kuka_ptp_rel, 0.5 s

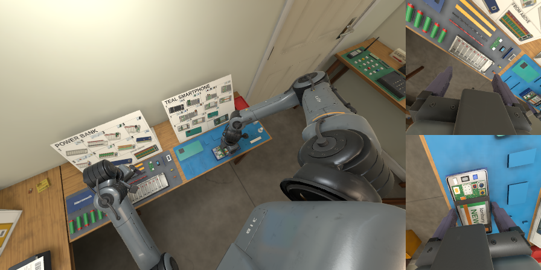R joints 29 68 -80 105 -45 -30 47, 266 -370 36, 0 0 -100, 91 -42 0, 82. L joints 17 -7 -16 94 -6 -112 23, 495 87 222, 0 0 -100, 0 -100 0, 94. Torso joints 594. Base. Head -52 66. Camera 197 -47 902, 25 -32 -91, -79 -62 0

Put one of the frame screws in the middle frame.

R: PTP_REL {A1 0.26, A2 1.45, A3 0.73, A4 1.47, A5 -1.10, A6 0.36, A7 2.29}
R: GRIP(84.1)
L: PTP_REL {A1 0.03, A2 -0.02, A3 -0.01, A4 -0.06, A5 0.01, A6 0.04, A7 0.02}
